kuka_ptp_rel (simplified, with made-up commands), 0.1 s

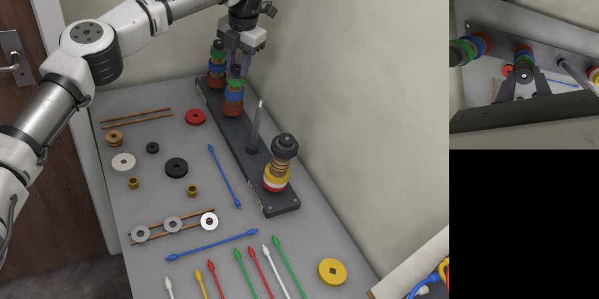R joints -26 99 91 42 -97 -95 166, 930 54 985, 1 -1 -100, -5 -100 0, 33. Torso joints 631. Base. Camera 251 -369 1555, 57 36 -74, 61 -79 8

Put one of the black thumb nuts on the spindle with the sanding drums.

GRIP(43.7)
